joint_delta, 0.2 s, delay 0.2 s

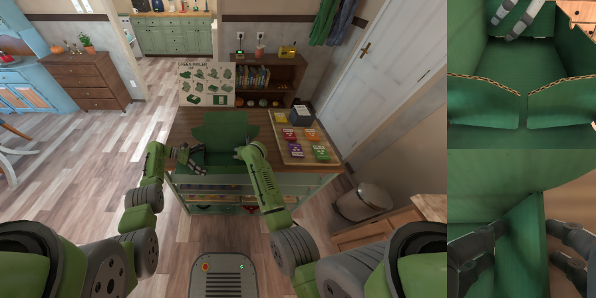R joints -12 -29 84 46 14 -74 122, 616 -108 939, 63 2 -78, 3 -100 0, 33, tips 19 -20 147, 18 29 147, -18 37 146, -18 -37 146. L joints 15 20 35 25 114 -126 30, 577 91 932, 0 -95 -31, -100 0 0, 126, tips 18 81 141, 18 -79 141, -18 -79 142, -18 81 141. Torso joints 736. Base. Head 0 50. Camera 110 1 1578, 64 0 -77, 0 -100 0

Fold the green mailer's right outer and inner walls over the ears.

R495493495504478504500474t500509497i500486497m500486498r500513498 L500497502503499502500500t500475507i500537508m500556506r500437506 E500500
